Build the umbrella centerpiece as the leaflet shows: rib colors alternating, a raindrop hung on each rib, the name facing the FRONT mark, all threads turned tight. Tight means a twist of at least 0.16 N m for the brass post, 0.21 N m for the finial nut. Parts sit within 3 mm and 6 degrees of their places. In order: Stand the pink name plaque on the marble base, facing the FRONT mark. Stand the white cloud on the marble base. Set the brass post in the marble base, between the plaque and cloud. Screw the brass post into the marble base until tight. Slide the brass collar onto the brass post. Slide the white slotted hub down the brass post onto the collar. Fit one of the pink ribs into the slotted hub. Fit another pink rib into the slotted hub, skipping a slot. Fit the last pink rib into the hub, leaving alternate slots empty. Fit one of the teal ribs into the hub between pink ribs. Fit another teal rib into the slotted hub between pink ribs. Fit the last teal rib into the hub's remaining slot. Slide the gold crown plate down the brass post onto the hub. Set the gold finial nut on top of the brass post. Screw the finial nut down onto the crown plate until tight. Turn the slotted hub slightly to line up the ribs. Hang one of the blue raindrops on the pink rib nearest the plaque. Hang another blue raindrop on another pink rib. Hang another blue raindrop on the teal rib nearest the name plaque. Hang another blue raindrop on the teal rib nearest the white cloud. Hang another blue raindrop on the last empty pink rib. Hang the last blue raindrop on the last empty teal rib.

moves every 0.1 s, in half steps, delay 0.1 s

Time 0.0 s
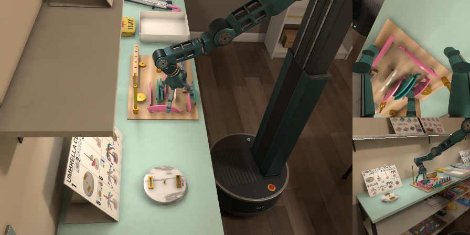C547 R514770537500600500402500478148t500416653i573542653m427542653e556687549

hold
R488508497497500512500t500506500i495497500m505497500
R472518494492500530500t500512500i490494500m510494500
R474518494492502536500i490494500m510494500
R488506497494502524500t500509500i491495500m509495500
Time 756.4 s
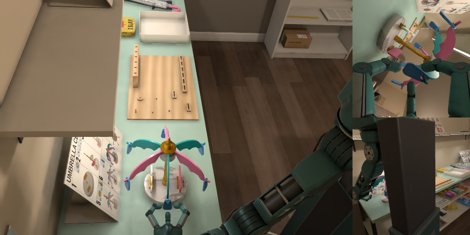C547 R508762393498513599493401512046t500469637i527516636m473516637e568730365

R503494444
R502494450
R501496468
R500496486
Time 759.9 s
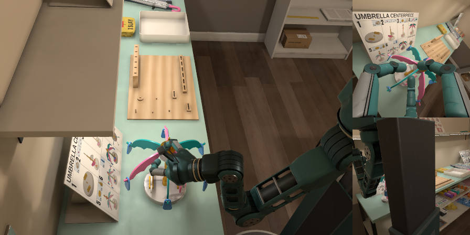C547 R501703405453557567582501557029t500480644i521512648m479512649e566732380

R490468632473510528500t500496505i503502503m497502503
R497482635472510522500t500496504
R503496636469510517500t500495504
R512512634468508511500t500495503
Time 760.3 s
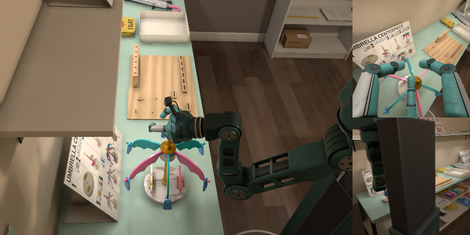C547 R498696431446560559583529547038t500475649i525514652m475514652e563729401

R519530629465508504500
R523554617462510498500
R523576603459510493500
R524596587458510487500
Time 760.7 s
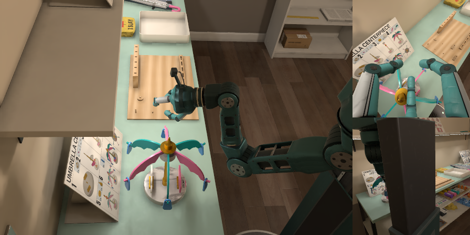C547 R502702457447571546585542533041t500471652i525514652m475515652e570728421

R522610571457510480500
R519620554458508475500
R514622537460506473500
R503612519462504471500
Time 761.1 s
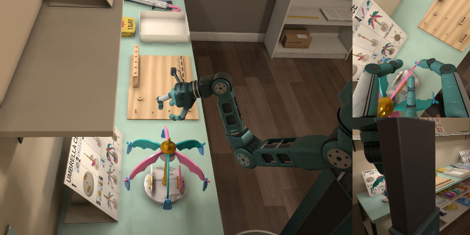C547 R506724472460588524592538514042t500471652i525514652m475515652e578729430

R495596505466502474500
R490568498475500482500
R492544497484500487500
R496518497
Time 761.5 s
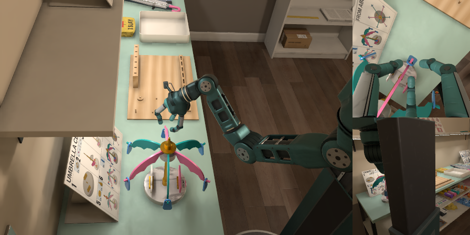C547 R507745474477597502597523505042t500471652i525514652m475515652e577726433

hold
hold
hold
R498506500500498500500
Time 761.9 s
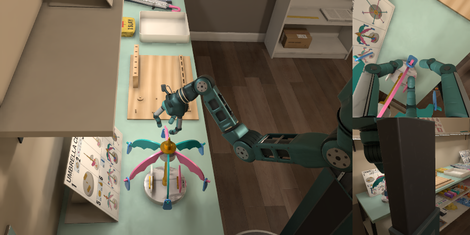C547 R506747473480598499598520504042t500471652i525514652m475515652e576725433

R496512499500496500500
R494516499500496500500
R494516499500496500500
R496516499
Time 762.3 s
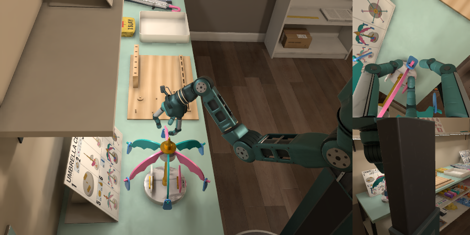C547 R506749473480598498598520506042t500471652i525514652m475515652e576725433

R500516500
R502522500
R502530500
R500530500
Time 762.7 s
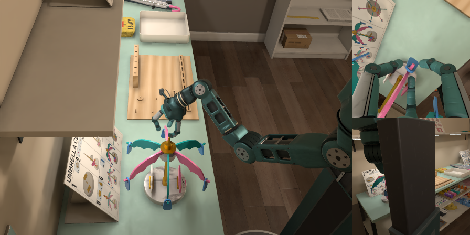C547 R505753473480598498598520507042t500471652i525514652m475515652e577726433

R500524500
R500514500
hold
hold
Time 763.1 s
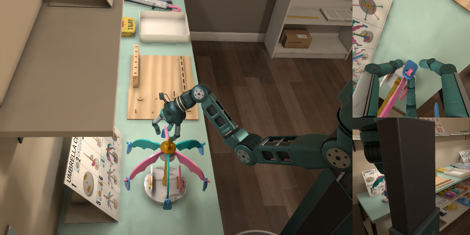C547 R505758473480598498598520507042t500471652i525514652m475515652e578728432

hold
Ri499499500m501499500
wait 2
Ri499499500m501499500
hold
Ri499499500m501499500
Ri499499500m501499500
hold
Ri499499500m501499500
hold
Ri499499500m501499500
hold
Ri499499500m501499500
hold
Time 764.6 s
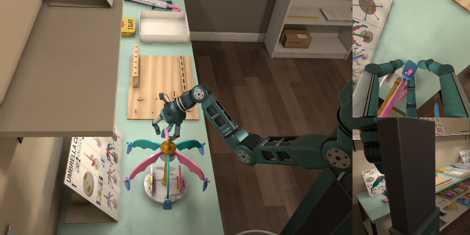C547 R505758473480598498598520507035t500471652i521512652m479512652e578728432

Ri499499500m501499500
hold
Ri498499500m502499500
hold
hold
Ri498499500m502499500
hold
hold
Ri498499500m502499500
hold
hold
Ri498499500m502499500
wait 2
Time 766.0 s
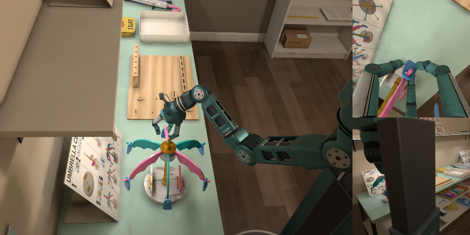C547 R505758473480598498598520507027t500471652i516509652m484509652e578728432

Ri498499500m502499500
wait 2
Ri498499500m502499500
hold
Rm502499500
Ri498499500m502499499
Rm502499499
Ri498499499m503499499
Ri497499499
hold
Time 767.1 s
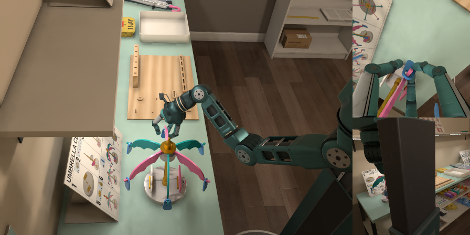C547 R505758473480598498598520507021t500471652i512507652m488507652e578728432

Rm502499500
Ri498499499
Rm502499499
Rm503498499
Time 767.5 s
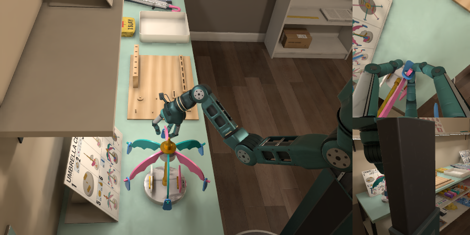C547 R505758473480598498598520507018t500471652i510506651m490506652e578728432

Ri498499500
Rm503498498
Rm503498498
Ri497498499
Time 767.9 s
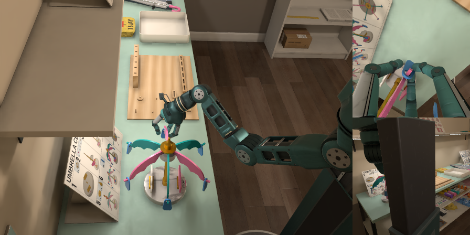C547 R505758473480598498598520507017t500471652i510506652m491505652e578728432

hold
hold
hold
hold
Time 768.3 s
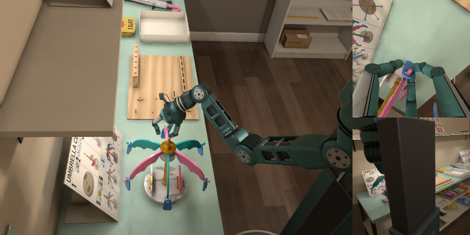C547 R505758473480598498598520507017t500471652i509505652m491505651e578728432

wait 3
R498498500
R500496502
R500496502
R500498502
R500498502
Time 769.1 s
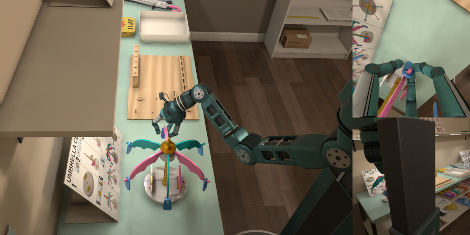C547 R505757473480598498598520507017t500471652i510506652m491505651e578727432

hold
hold
hold
R500500500504500503500
R500500500505500505500
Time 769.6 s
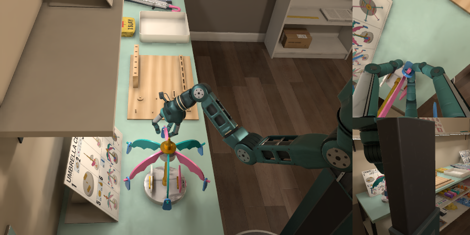C547 R505757474480598498598520507017t500471652i510506652m491505651e578727432

R500500498507498505500
R500498498511498506500
R500500498513500506500
R500502498513500508500
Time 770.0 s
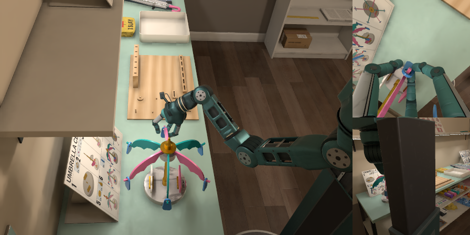C547 R505757474476597503597523509017t500471652i510506652m491505651e579730430

R500502500511500508500
R500502500507500505500
R500500500506500503500
hold
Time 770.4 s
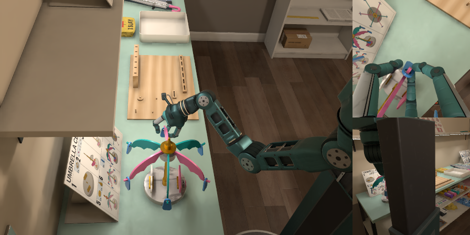C547 R505757474471595511596527511017t500471652i510506652m491505651e582733427

hold
hold
R500502500
hold
hold
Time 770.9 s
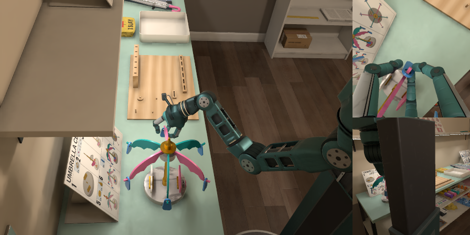C547 R505757474471595512595528512017t500471652i510506652m491505651e582734427

hold
R500500498
Rt500497500i502501500m498501500
hold
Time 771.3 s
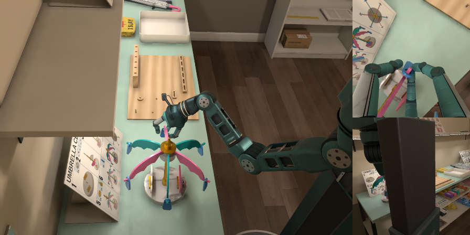C547 R505758474471595512595528511017t500471652i510506652m491505651e582734427

Rt500497500
Rt500497500i502501500m498501500
hold
Rt500498500
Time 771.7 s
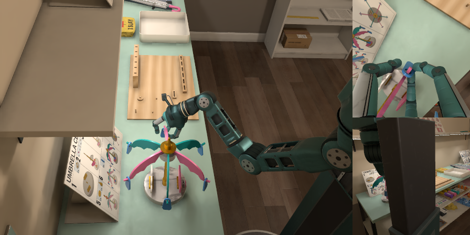C547 R505758474471595512595528511023t500466653i512507652m489506651e582734427

Ri502501500m498501500
hold
hold
Ri502501500m498501500
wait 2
Rt500497500i502501500m498501500
hold
Rt500496500
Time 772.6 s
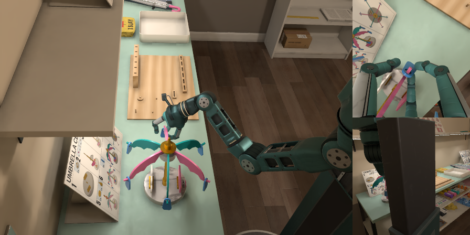C547 R505758474471595512595528511031t500464653i515509652m485509651e582734427

Rt500496500i502501500m498501500
Rm498501500
Rt500497500m498501500
Rt500498500i502501500m498501501
Rm498501501
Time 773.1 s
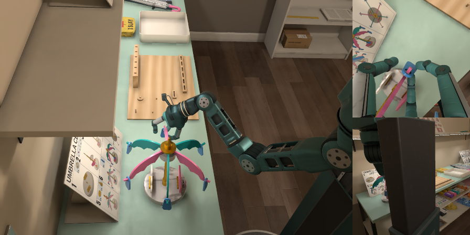C547 R505758474471595512595528511038t500458653i518510652m483510651e582734427

Rm498501501
Ri502501500m498501500
hold
Rm498501500
Ri506503501m494503501
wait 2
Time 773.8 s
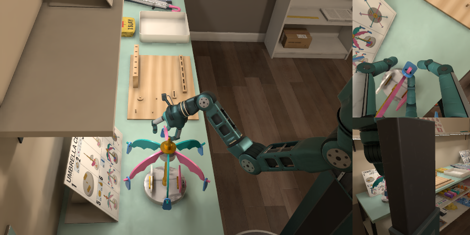C547 R505758474471595512595528511045t500458653i522513652m478513652e582734427

Ri502501500
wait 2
R498486498
R499468496
R499444492
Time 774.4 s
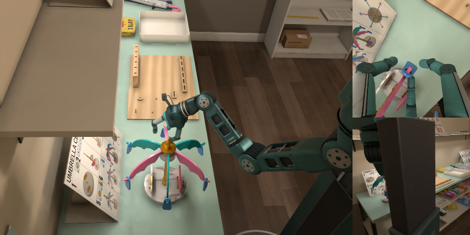C547 R505757474471595512595528511050t500458653i525514653m475514653e582734427

R502430488
R509418485509500510500
R517414481519500519500
R523408471528498527500
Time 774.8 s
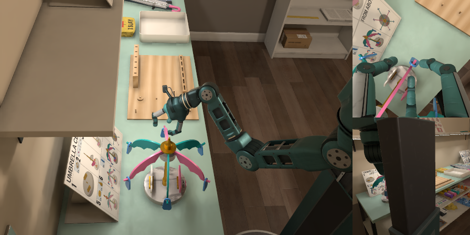C547 R505743472469594514595530512050t500458653i525514653m475514653e580731428

R522398463531498532500
R518392452531496532500
R510390443530494529500
R496396430526488527500
